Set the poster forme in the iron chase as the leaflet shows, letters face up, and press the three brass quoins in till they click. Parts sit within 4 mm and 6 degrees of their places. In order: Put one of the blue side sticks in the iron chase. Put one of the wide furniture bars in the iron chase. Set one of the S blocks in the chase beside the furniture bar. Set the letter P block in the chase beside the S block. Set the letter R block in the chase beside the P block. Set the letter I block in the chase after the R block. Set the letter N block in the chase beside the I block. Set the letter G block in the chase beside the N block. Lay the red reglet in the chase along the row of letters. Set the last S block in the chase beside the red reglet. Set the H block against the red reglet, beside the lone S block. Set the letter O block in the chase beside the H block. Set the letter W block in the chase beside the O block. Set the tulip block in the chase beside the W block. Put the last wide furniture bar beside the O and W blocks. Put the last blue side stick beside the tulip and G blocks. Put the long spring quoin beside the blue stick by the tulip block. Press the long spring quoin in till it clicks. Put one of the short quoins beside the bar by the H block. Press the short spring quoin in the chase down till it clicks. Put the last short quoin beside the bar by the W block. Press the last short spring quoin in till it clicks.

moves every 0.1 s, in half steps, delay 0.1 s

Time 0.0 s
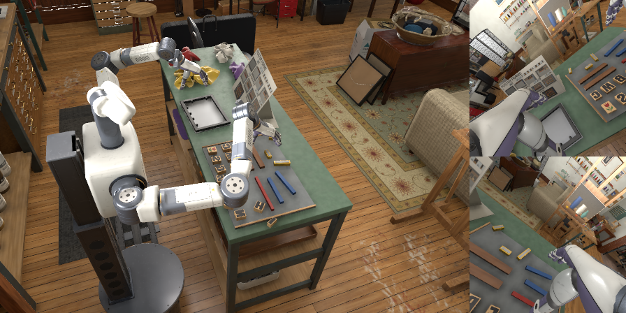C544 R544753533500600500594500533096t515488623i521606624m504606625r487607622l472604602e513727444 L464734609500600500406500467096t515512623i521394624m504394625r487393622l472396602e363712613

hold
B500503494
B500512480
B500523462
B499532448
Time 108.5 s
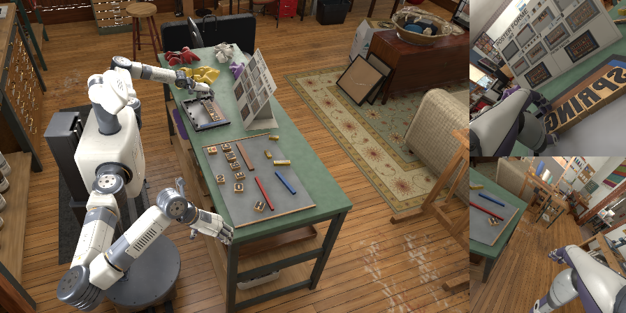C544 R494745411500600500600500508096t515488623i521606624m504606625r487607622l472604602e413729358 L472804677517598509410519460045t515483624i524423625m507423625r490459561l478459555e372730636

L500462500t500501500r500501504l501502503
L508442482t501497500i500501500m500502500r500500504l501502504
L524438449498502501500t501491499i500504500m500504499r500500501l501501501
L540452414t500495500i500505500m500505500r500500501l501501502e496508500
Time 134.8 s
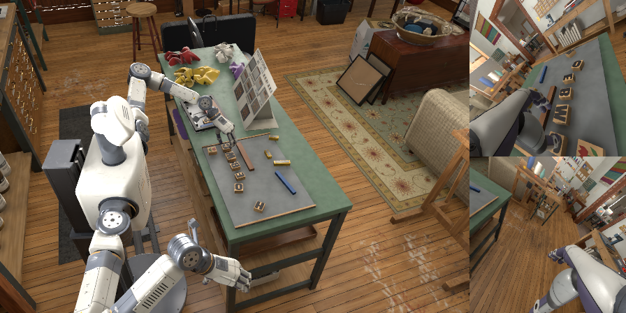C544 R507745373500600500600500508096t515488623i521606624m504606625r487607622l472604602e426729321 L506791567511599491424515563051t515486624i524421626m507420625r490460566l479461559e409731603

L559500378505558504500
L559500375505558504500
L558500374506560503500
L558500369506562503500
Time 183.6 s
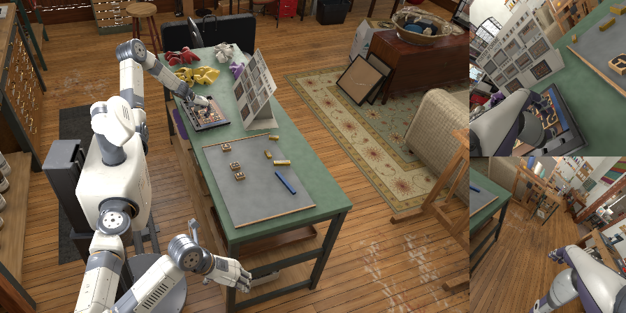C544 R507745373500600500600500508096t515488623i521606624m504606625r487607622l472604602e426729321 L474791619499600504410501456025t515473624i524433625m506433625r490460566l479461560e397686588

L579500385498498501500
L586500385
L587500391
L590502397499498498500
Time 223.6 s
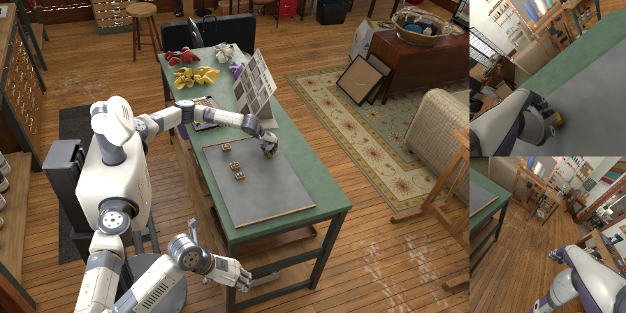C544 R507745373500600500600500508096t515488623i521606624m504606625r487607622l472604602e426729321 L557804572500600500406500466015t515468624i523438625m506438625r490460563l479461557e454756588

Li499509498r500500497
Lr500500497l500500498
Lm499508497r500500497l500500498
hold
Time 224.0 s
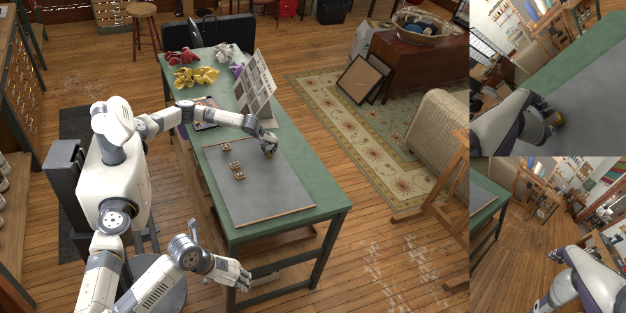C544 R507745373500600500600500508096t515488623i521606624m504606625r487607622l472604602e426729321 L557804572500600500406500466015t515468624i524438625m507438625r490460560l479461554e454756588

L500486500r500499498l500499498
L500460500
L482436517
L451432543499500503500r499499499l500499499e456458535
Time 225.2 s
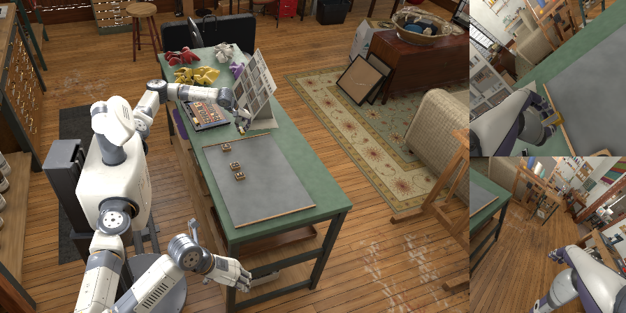C544 R508745373500600500600500508096t515488623i521606624m504606625r487607622l472604602e426729321 L517791605491600497407490464015t515468624i524438625m506438625r490458556l478458551e413734603

L389500592496498509500
L389500592496498509500
L388500593497498506500
L388500593497498506500e441466486
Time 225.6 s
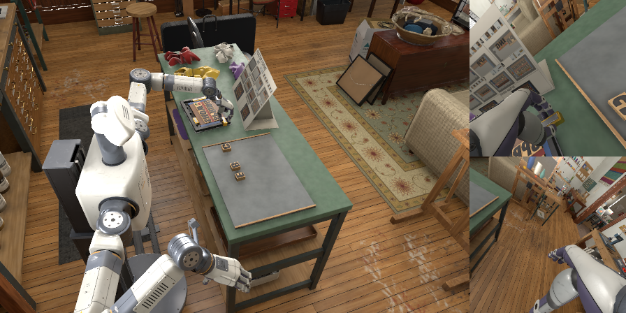C544 R508745373500600500600500508096t515488623i521606624m504606625r487607622l472604602e426729321 L494791624485599494408484463015t515468624i524438625m506438625r490458556l478458551e398722601

L389500592498498508500e453474486
L392500593496498509500e462482487
L390502594496496509500e474488492
L389502592498496508500
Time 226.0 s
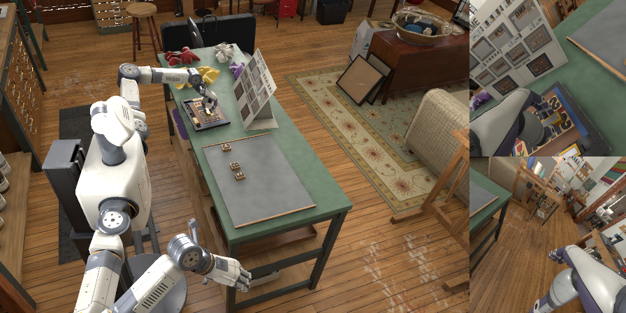C544 R507745373500600500600500508096t515488623i521606624m504606625r487607622l472604602e426729321 L471791643480598491410478462015t515468624i524438625m506438625r490458556l478458551e390718599

L398510583498498508500
L412524572498500508500
L443536549
L473540525
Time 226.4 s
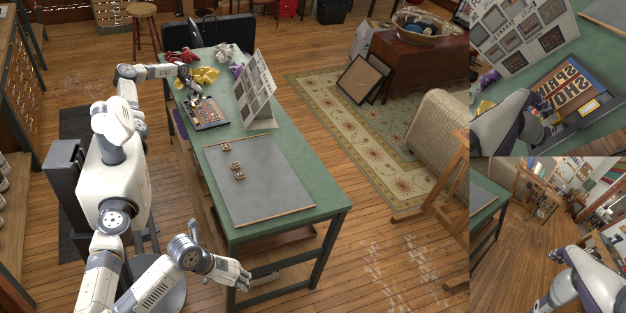C544 R507745373500600500600500508096t515488623i521606624m504606625r487607622l472604602e426728321 L452794658475596489412473461015t515468624i524438625m506438625r490458556l478458551e389720599

L492532507
L500516500
hold
hold
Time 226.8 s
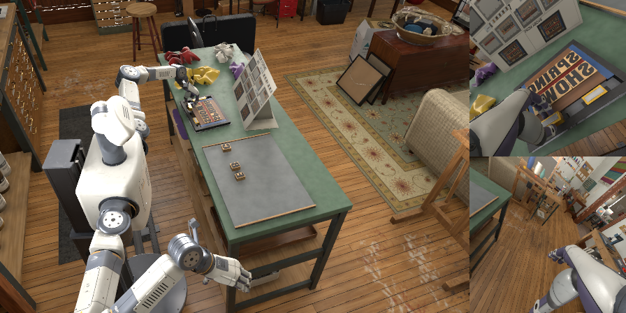C544 R508745373500600500600500508096t515488623i521606624m504606625r487607622l472604602e426728321 L450799660475596489412472462015t515468624i524438625m506438625r490458556l478458551e390721599

hold
L499502498500496500500
L499506498
L499510498500496500500
L500514500
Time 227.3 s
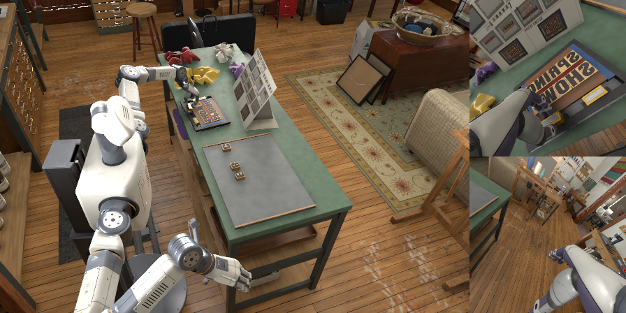C544 R508745373500600500600500508096t515488623i521606624m504606625r487607622l472604602e426729321 L450800660475596489413473460015t515468624i524438625m506438625r490458556l478458551e390721599

L504510502501500497500
L504504502505500493500
L500500500510500481500
L494500497513500471500
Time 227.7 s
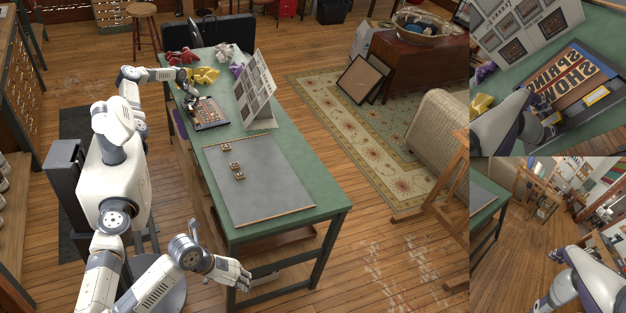C544 R508745373500600500600500508096t515488623i521606624m504606625r487607622l472604602e426728321 L450802661478597490412476459015t515468624i524438625m506438625r490458556l478458551e388721599

L488502495513500467500
L488504495513500471500
L492506498508500482500
hold
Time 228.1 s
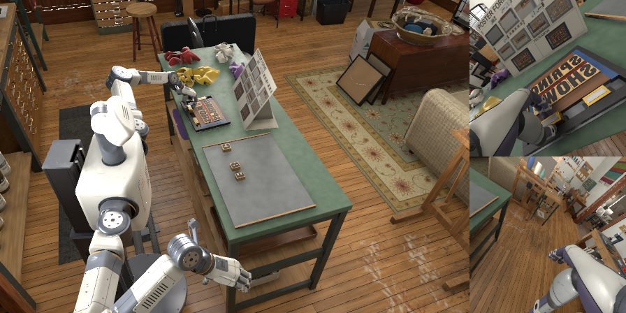C544 R507745373500600500600500508096t515488623i521606624m504606625r487607622l472604602e426729321 L449803660498600500409498458015t515468624i524438625m506438625r490458556l478458551e379721595

L502502499
hold
L499500498t502484495r500499500
hold
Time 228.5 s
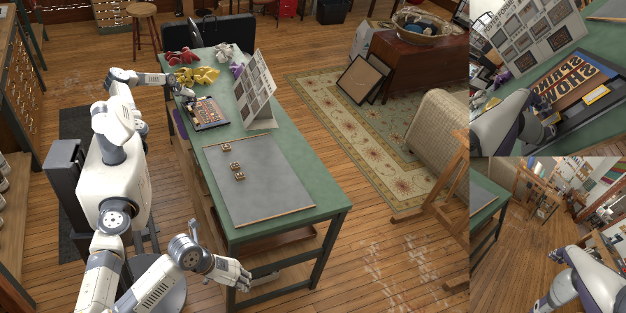C544 R508745373500600500600500508096t515488623i521606624m504606625r487607622l472604602e426729321 L449803660500600500409500458015t515468624i524438625m506438625r490458556l478458551e379722595

hold
L500502500t501492498i499505499m500504499
Lt500499500i500500501m500500501r500501500
Lt500502500i500498500m500498500
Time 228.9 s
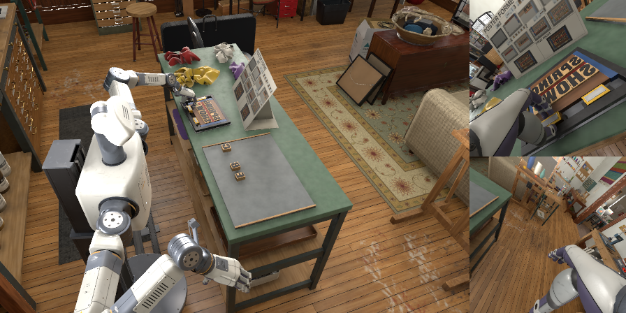C544 R508745373500600500600500508096t515488623i521606624m504606625r487607622l472604602e426728321 L449803660500600500409500458016t515468624i524438626m506437625r490457556l478458551e378722595

Lt500503500i500496500m500497500
Lm500497499
hold
Li500498500
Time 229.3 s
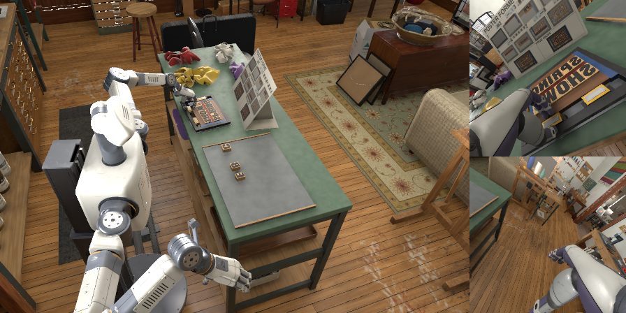C544 R508745373500600500600500508096t515488623i521606624m504606625r487607622l472604602e426728321 L449803660500600500409500458021t515471624i524436626m506434625r490458556l478458551e379722595

Lt500501500
Li500498500m500501500
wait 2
Li501499500
Lt501501500
hold
L500496500
L500484500t500501500
L500476500t499497500i499504500m500504500r500502510l501503509
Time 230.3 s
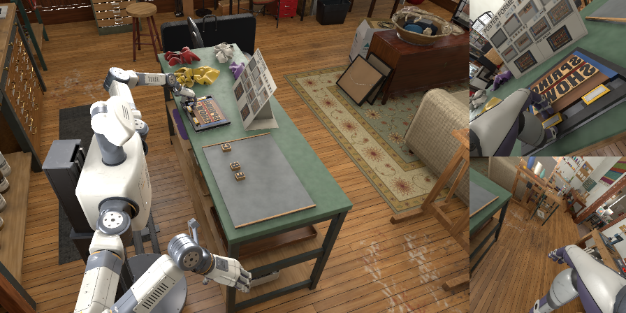C544 R508745373500600500600500508096t515488623i521606624m504606625r487607622l472604602e426729321 L449803660500600500409500458023t516472624i524433625m506435625r490458556l478458551e378721595

L500478500500502500500t499496500i499505500
L500486500i499505500m500504500
Lt500497500i500505500m500504500
L500502500t500497500i500505500m500504500
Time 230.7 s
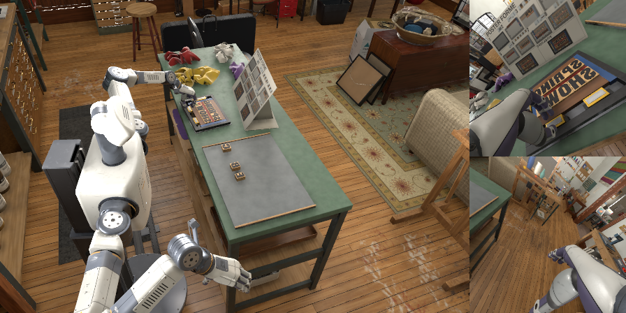C544 R508745373500600500600500508096t515488623i521606624m504606625r487607622l472604602e426729321 L449799660500600500409500459015t515468624i523439625m506439625r490460566l479461559e378720595

L500506500t500497500i500505500m500504500
L500508500t500497500i500505500m500504500
L500508500t500497500i500505500m500504500
L500510500t500496500i500505500m500504500
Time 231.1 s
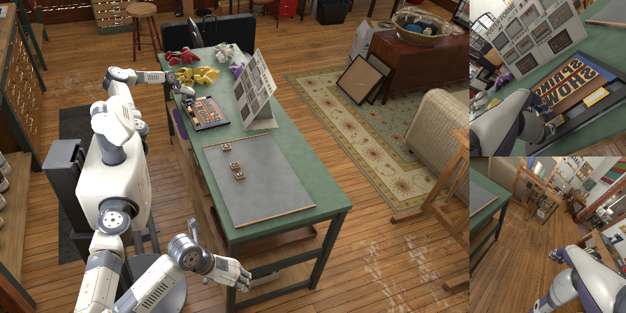C544 R508745373500600500600500508096t515488623i521606624m504606625r487607622l472604602e426729321 L449800660500600500409500459005t515465624i524445626m506444625r490460566l479461560e378721595

L500510500t500496500m500504500
L500512500t500496500m500503500
L500516500t500496500m500502500
L500522500t500496500i500501500
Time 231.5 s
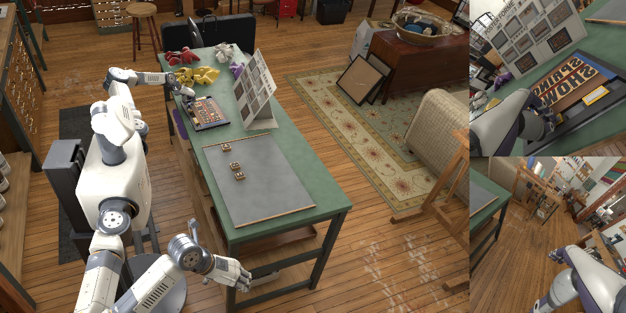C544 R508745373500600500600500508096t515488623i521606624m504606625r487607622l472604602e426728321 L449802660500600500409500459000t515460624i524449625m506449625r490460566l479461560e378722595

L497528499t500497499i500503499m500501500
L497532499t501491497i499504498m500503499r500500498l500499498
Lt501490496i499506498m500504499r500500497l500500497
Lt501489496i498506498m500504499r500500497
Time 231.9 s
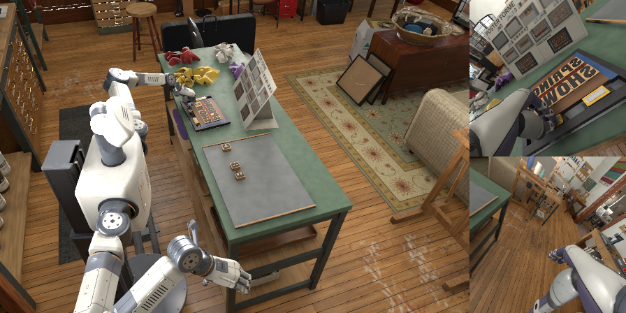C544 R507745372500600500600500508096t515488623i521606624m504606625r487607622l472604602e425728321 L450802660501600501409501458000t515460624i524450625m506450624r490460565l479461559e379723595

Lt501488496m499505499r500500497l501500497
Lt501486495i498507497r500500497
L496526500
L496506500t502484494i498508497m500505498r500500497l500499498
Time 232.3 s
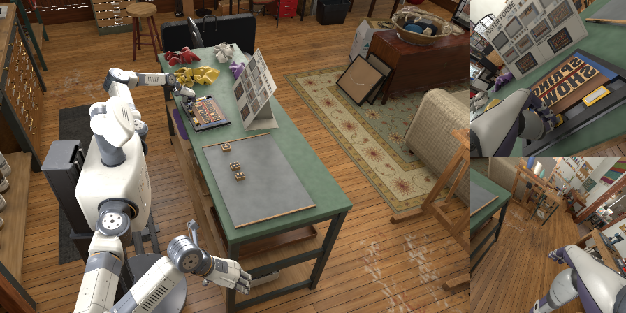C544 R507745372500600500600500508096t515488623i521606624m504606625r487607622l472604602e426728321 L450803660501600501409501458000t515460624i524451625m505452623r490460561l479461555e379723595

L497480499l500500498
L498434501t500489496i498506498m500501499r500500499l501500500
L500390504t500498499i499499499m500496500r500500502l500501503
L503372517t499516501i500485500m500485501r499499505
